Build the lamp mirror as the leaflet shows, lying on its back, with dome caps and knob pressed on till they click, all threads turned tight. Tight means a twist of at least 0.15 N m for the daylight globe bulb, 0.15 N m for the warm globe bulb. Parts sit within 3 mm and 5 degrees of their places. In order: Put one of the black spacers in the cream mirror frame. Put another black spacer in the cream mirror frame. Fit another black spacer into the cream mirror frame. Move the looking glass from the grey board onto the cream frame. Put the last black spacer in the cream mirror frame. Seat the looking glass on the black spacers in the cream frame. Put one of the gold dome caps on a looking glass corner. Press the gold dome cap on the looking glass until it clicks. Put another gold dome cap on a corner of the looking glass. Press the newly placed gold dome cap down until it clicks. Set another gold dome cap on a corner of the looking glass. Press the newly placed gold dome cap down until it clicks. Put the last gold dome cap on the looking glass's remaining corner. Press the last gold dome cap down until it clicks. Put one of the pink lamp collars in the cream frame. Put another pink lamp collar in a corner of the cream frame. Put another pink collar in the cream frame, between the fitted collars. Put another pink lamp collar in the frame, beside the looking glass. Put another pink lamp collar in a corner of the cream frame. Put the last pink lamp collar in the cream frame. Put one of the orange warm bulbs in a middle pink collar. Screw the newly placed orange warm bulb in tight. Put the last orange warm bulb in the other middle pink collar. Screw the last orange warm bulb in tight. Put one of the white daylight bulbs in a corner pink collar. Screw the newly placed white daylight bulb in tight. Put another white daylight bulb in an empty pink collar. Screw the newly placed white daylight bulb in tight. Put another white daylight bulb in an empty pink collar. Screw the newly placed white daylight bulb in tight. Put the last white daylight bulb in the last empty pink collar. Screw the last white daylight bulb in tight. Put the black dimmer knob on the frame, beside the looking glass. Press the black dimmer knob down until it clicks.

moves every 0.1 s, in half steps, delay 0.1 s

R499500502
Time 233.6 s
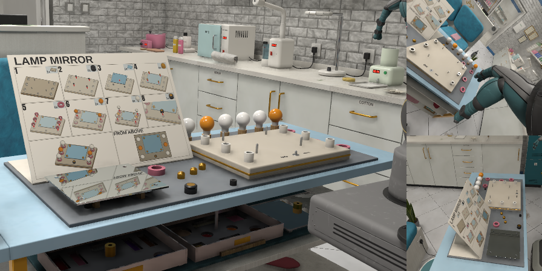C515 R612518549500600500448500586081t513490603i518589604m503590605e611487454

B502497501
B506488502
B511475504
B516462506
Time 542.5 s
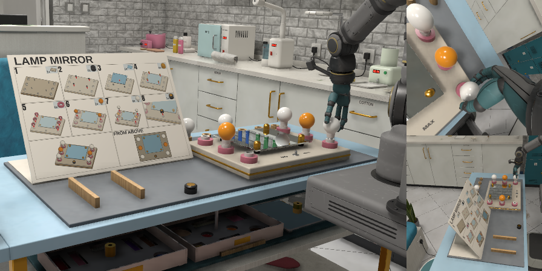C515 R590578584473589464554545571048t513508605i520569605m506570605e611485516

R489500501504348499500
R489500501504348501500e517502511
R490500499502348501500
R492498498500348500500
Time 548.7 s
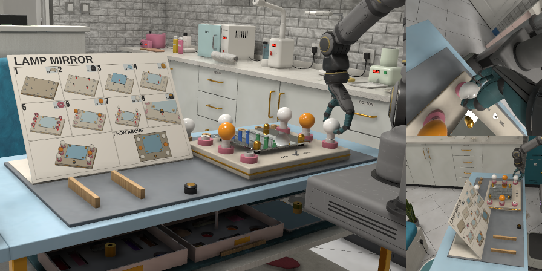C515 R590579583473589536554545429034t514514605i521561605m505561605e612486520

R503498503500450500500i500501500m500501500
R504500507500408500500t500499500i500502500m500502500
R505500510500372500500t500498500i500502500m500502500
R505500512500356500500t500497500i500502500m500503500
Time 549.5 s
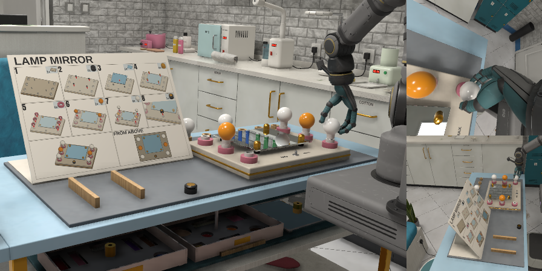C515 R591579583455589492587546516048t513508605i521569606m505569606e611485517

R495498509501352498500
R491498508502352499500
R490500505502350499500
R488500505504350499500
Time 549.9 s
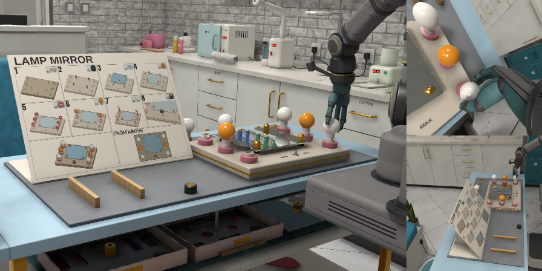C515 R590579584475589462549545575048t513509605i520569606m505570606e611485516

R489500503504350499500
R489500501504352501500e516502511
R490500497502352501500
R492500498500352500500
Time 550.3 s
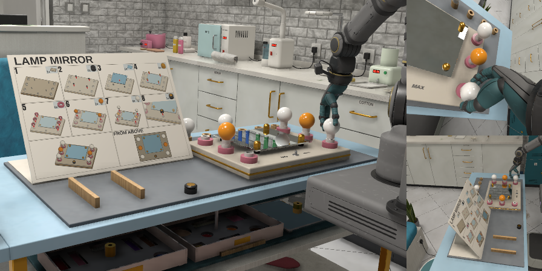C515 R589579584510590458479543588048t513509605i520569606m505570606e612485517

R493500496499350498500
R493500494499350498500
R495500490499350498500
R497498491499352498500e533510529
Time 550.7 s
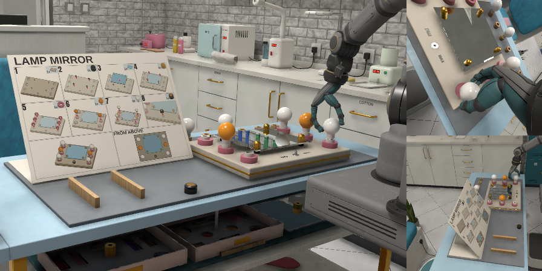C515 R589579583539590479422544544048t513509605i520569606m505570606e616486520

R499500489499352498500
R503500490499352498500
R505500491500350500500
R505498491500350500500
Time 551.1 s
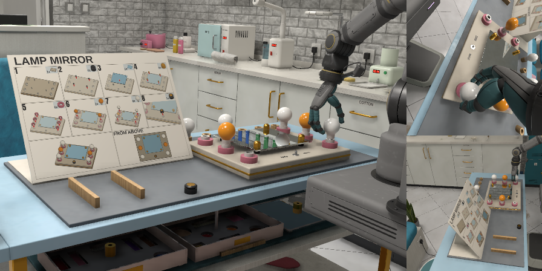C515 R589579583543589514415546474048t513509605i520569606m505570606e620488525

R506498493500352500500
R508500494500352500500e533514516
R511500497500352500500
R511500499500352500500
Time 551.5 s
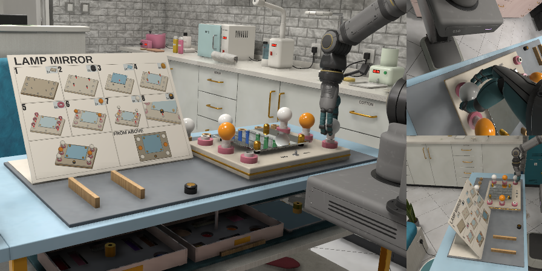C515 R590579582519589541461546420048t513509605i520569606m505570606e625489527

R512500501500352500500
R510500501501360498500e553524518
R508500502501398498500e549524519
R503498503501442498500
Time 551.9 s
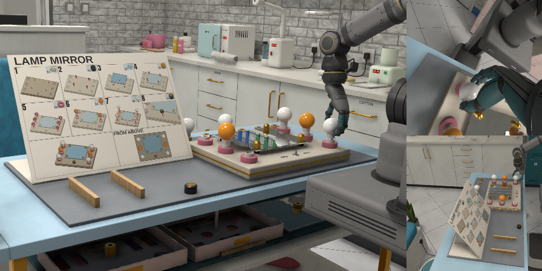C515 R590579582484589543530546416048t513509605i520569606m505570606e631492529

hold
R499500502500494500500
hold
R500500500
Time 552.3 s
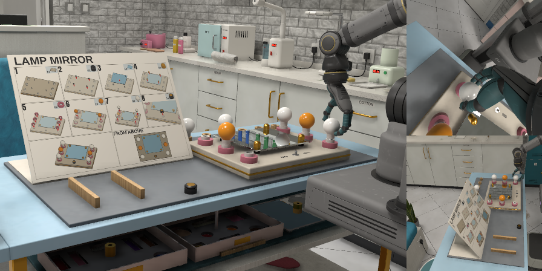C515 R590579583478589540544546423048t513509605i520569606m505570606e636494531

hold
hold
Rt500506500i500495500m500495500
R499500502500502500500e508508507
R499500502500506500500i500495500m500494500e512512508
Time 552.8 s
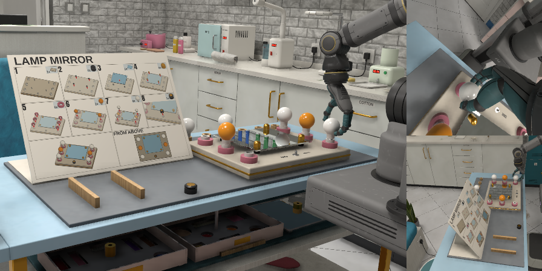C515 R590579582477589540544546422044t513511605i520567606m505567606e636494531

R500500500500508500500t500500499i500495500m500494500e516512511
R500500500500512500500t500499500i500495500m500494500e508508507
R498500499498522499500i500494500m500497500
R494500500500560500500t500505500i500498500m500498499
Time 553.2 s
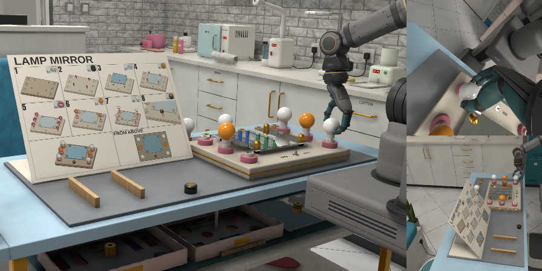C515 R590579582479589541540546421038t513511605i520562606m505562606e638495532

R492500500500604500500t501514498i499495499m500494498
R487500500500640500500t501521496i499491498m500491497e451472483
R487500502500656500500t502521495i499490497m499490496
R488498505500660500500t502522495i499488497m499488496
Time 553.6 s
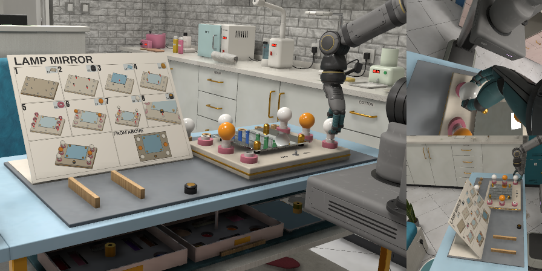C515 R590579582504589545493546411034t512514604i520561606m506561605e634494531

R488498507500662500500
R491498510499662502500t503522495
R492498512499662502500
R494498513500662500500
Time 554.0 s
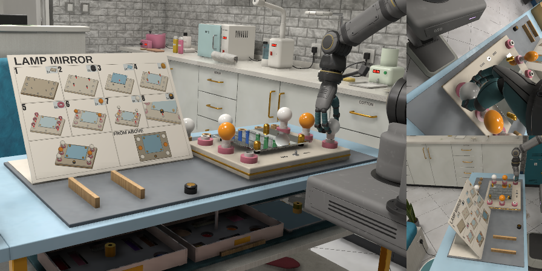C515 R589579583538589526427546449034t512514604i521560605m505561605e626490528

R498498514500662500500
R500498513502662501500
R505498512502662501500
R505498510502662501500
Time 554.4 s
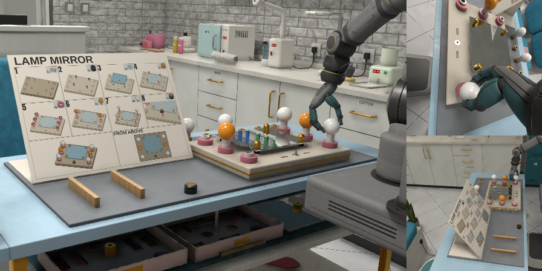C515 R589579584544589487415546525034t512514604i521560605m505561605e619487524

R508498509500662500500
R510498507500662500500
R511498505500662500500
R512500501500662500500
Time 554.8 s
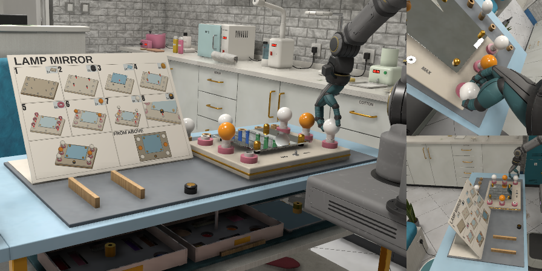C515 R590579584518589458466546582034t511515604i521560605m505561605e614486520

R513500500500662500500
R512498495501660498500
R511498493501660498500t505521495i498488497
R509500490499662498500
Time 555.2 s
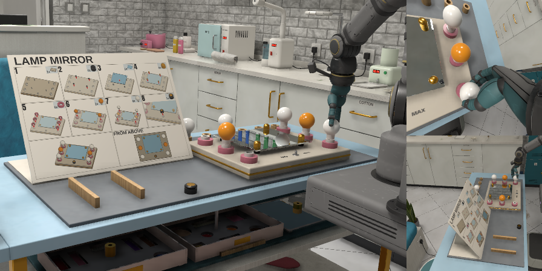C515 R590579584478589460541546579034t511515604i521561605m505561605e612485517

R507500490498658499500
R505498491498634499500
R502498492499608498500
R500498494499584498500
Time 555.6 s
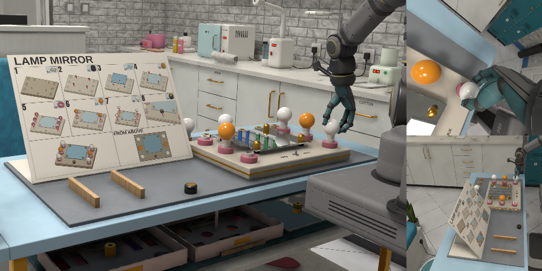C515 R591579584455589488586546523034t513515604i520561605m505561605e611485517

R500498494498574499500
R500498494498572499500
R498498493498572499500
R498498493498572499500
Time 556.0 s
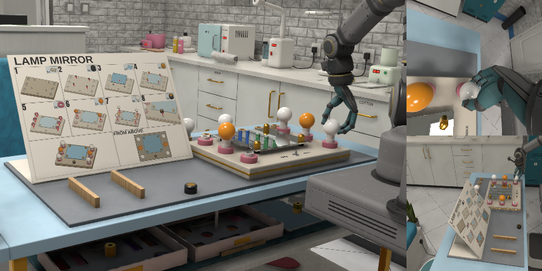C515 R591580583455589507588546486034t511515604i521561605m505561605e611485518

R498498493500568500500e508502509
R497498495500556500500
R499498496500542500500t508521495
R499498498498532499500
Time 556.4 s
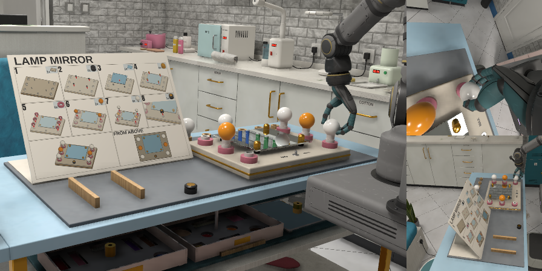C515 R591580583461589523578546456033t509515604i521560605m505561605e612485519

R500500500500490500500t511521495
hold
hold
hold
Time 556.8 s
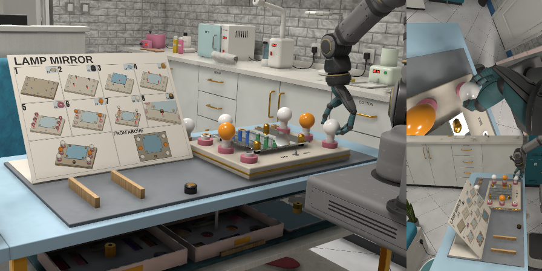C515 R591580583461589523578545457033t510515604i521561605m505561605e612485519

Rt510521495i497487497
R501498502t505512498i498493498m500494498
Rt500501500i500499500m500499500
R501496502t500499500i500501500m500501500
Rt500499500i500501500m500502500
R499488502t501498500i500502500m500502500
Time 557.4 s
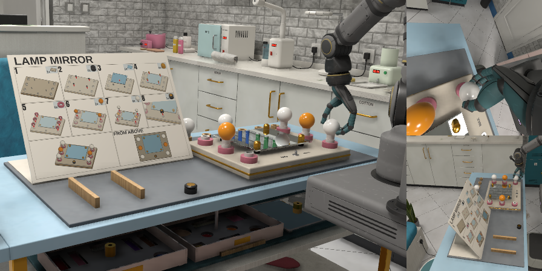C515 R591579583460589522579546458037t510513604i521563606m505562606e612485519

R499472502t501498500i500502500m500502500
R497450503500498500500t501493500i500508500m500508500
R492430506498492499500t502489500i499514499m500514499
R477422516497476497500t502490500i499516499m501515498
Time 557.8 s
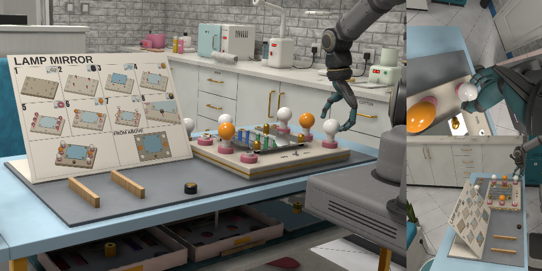C515 R591575583460589522579546459048t511509604i521569606m505569606e611485517

R457430531496454493500i499509499m501509499
R436448548495430488500i499501500m500502500
R422468560496414484500m500498500
R412484566499404483500
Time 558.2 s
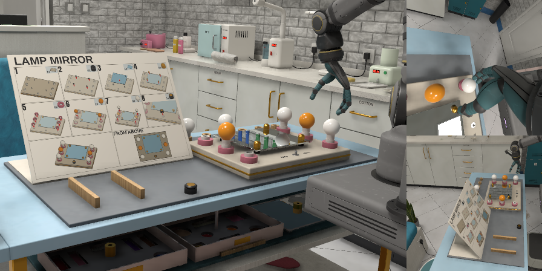C515 R584564587460591510589541479067t512501604i520580605m505580605e611485517

R407494566501402484500
R404498565505400483500
R404500565507400483500
R404500565509398484500
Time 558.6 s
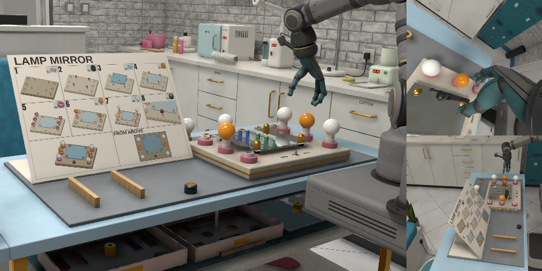C515 R570563597469595490590532529066t513500604i520579605m505579605e611490532

R404500563510398486500e474538561
R404500563512398489500e476538553
R405500561515398490500e476536545
R405500561517398492500e478536539
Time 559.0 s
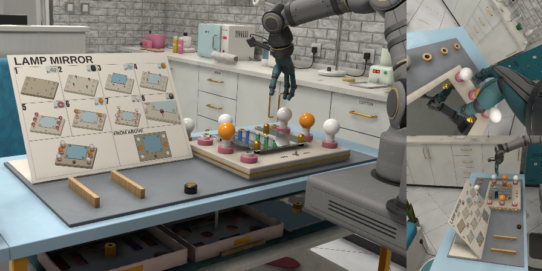C515 R555563607485597482563524574066t513500604i520579605m505579605e606496542

R403500559519398493500e479536536
R405498560520398497500e483536537
R405498560519398499500e487540538
R407504560520398502500e489546543
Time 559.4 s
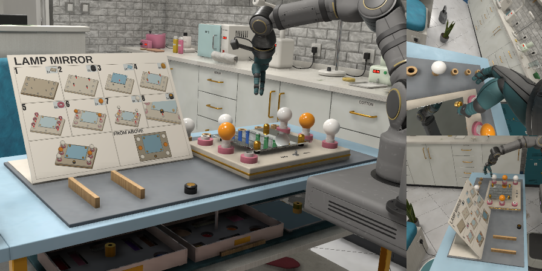C515 R540563617498599486515514598066t513500604i520579605m505579605e602502549

R410514559520398504500
R415532554517406505500
R430554546515420506500
R448570535510440507500
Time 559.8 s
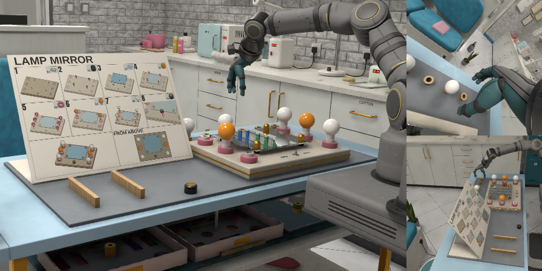C515 R526566626503600495462505592066t513500604i520579605m505579605e600511556

R468570522508462507500
R484556512
R494534505
hold
